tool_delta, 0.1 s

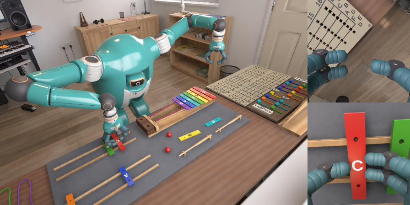R -221 641 612, 1 100 0, -83 0 -56, 17, tips 0 -19 129, 12 15 131, -12 15 131. L 357 489 1102, 0 100 0, -95 0 31, 28, tips 0 23 129, 12 -22 130, -12 -22 130. Base. Camera 662, -4 57 82, 100 7 0

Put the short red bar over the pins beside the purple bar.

R500499497500500500484t500502499i500498499m500498499 Lt500499500i500500500m500500500 B500500500
